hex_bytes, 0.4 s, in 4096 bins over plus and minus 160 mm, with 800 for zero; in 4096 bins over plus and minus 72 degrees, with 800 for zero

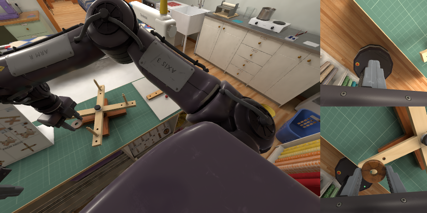R -375 430 218, 0 100 0, 13 0 99, 45. L -417 395 -18, 0 100 0, 27 0 96, 0. Base. Head -44 54. Camera 657, 0 81 59, 100 0 0

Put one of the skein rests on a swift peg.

6CE7F985B800800800AEB800800800800800800FFF800800800800800
